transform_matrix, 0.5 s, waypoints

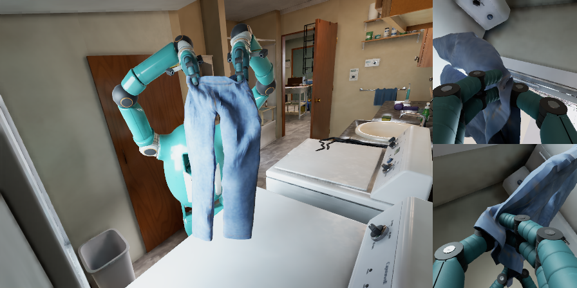R 469 -28 573, 83 -4 -56, -53 28 -80, 0, tips 0 -10 146, 12 1 147, -12 3 148. L 530 87 570, 71 -36 -60, 53 -29 80, 0, tips 0 3 145, 12 -11 146, -12 -10 146. Base. Camera 1077 -143 598, -91 23 -34, 28 95 -11
right matrix: -0.188 -0.527 0.829 0.469 -0.959 0.280 -0.040 -0.028 -0.212 -0.802 -0.558 0.573; gripper: 0.000; thumb: 0.000 -0.010 0.146; index: 0.012 0.001 0.147; middle: -0.012 0.003 0.148
left matrix: 0.466 0.528 0.709 0.530 0.884 -0.293 -0.364 0.087 0.016 0.797 -0.604 0.570; gripper: 0.000; thumb: 0.000 0.003 0.145; index: 0.012 -0.011 0.146; middle: -0.012 -0.010 0.146
base: 0.000 0.000 0.000

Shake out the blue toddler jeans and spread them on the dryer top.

right matrix: -0.213 -0.592 0.778 0.494 -0.949 0.316 -0.019 -0.040 -0.234 -0.742 -0.629 0.534; thumb: 0.000 0.017 0.130; index: 0.012 -0.020 0.135; middle: -0.012 -0.020 0.135
left matrix: 0.467 0.588 0.660 0.555 0.884 -0.324 -0.337 0.074 0.015 0.741 -0.671 0.530; thumb: 0.000 -0.022 0.129; index: 0.012 0.008 0.137; middle: -0.012 0.008 0.137
